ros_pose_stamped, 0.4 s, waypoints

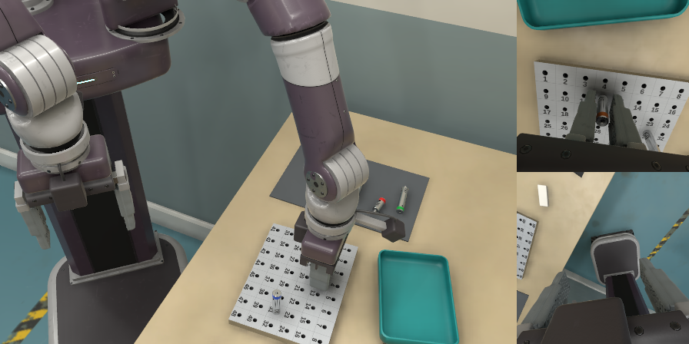R 410 54 208, 0 0 -100, 0 -100 0, 94. L 457 368 33, -1 0 -100, 76 -65 -1, 21. Camera 892 140 722, -69 20 -70, 29 96 -1
right_pose: {position: {x: 0.4104, y: 0.0536, z: 0.2079}, orientation: {x: 1.000, y: 0.000, z: -0.001, w: 0.001}}
right_gripper: {position: 0.0940}
left_pose: {position: {x: 0.4572, y: 0.3678, z: 0.0333}, orientation: {x: -0.907, y: -0.421, z: 0.002, w: 0.002}}
left_gripper: {position: 0.0208}

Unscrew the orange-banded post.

right_pose: {position: {x: 0.4103, y: 0.0537, z: 0.2080}, orientation: {x: 1.000, y: 0.000, z: 0.000, w: 0.001}}
left_pose: {position: {x: 0.4569, y: 0.3680, z: 0.0330}, orientation: {x: -0.907, y: -0.421, z: 0.003, w: 0.002}}
left_gripper: {position: 0.0000}
